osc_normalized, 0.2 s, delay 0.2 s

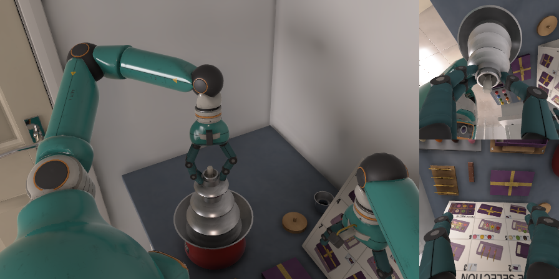R 493 -120 246, 0 0 -100, 0 100 0, 126, tips 0 -75 146, 12 74 147, -12 74 147. L 371 227 268, -12 -19 -97, 87 -48 -1, 36, tips 0 27 145, 12 -27 146, -12 -27 146. Base. Camera 48 -389 924, 37 70 -62, 86 -50 -5

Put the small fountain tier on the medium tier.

[0.000, 0.000, 0.000, 0.000, 0.000, 0.000, -1.00, 0.000, 0.000, 0.000, 0.000, 0.000, 0.000, 0.000, 0.000, 0.000, -0.001, 0.001, -0.021, 0.000, 0.000, 0.000, 0.66, 0.000, 0.000, 0.000, 0.000, 0.000, 0.000, 0.000, 0.000, 0.000, 0.000, 0.000, 0.000]
